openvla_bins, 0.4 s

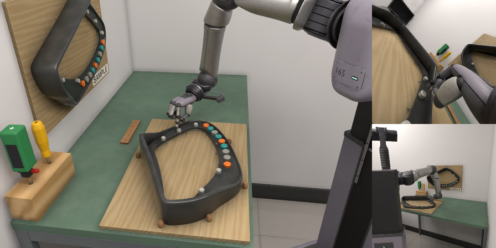R -32 3 1071, -28 95 10, -67 -12 -73, 0, tips 17 37 68, 15 38 104, 5 37 62, -8 34 56. Base. Camera 583, -1 -87 -49

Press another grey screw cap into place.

131 128 131 128 128 128 0 128 128 128 128 128 128 128 128 128 128 128 128 128 128 128
